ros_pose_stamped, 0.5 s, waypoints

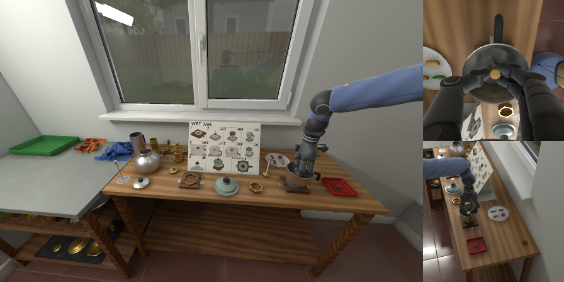R 602 -545 92, -1 0 -100, -94 34 1, 13, tips 0 -17 175, 15 18 178, -15 18 178. Base. Camera 143 -23 577, 86 -15 -49, -17 -98 0
pose: {position: {x: 0.6020, y: -0.5446, z: 0.0916}, orientation: {x: 0.575, y: -0.818, z: 0.000, w: 0.004}}
gripper: {position: 0.0127}
thumb: {thumb_x: 0.0000, thumb_y: -0.0175, thumb_z: 0.1753}
index: {index_x: 0.0152, index_y: 0.0177, index_z: 0.1776}
middle: {middle_x: -0.0152, middle_y: 0.0177, middle_z: 0.1778}
base: {forward: 0.0000, left: 0.0000, turn_left: 0.000}

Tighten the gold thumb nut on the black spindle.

pose: {position: {x: 0.6001, y: -0.5464, z: 0.0907}, orientation: {x: 0.129, y: -0.992, z: 0.001, w: 0.003}}
gripper: {position: 0.0000}
thumb: {thumb_x: 0.0000, thumb_y: 0.0185, thumb_z: 0.1536}
index: {index_x: 0.0152, index_y: -0.0127, index_z: 0.1624}
middle: {middle_x: -0.0152, middle_y: -0.0137, middle_z: 0.1625}
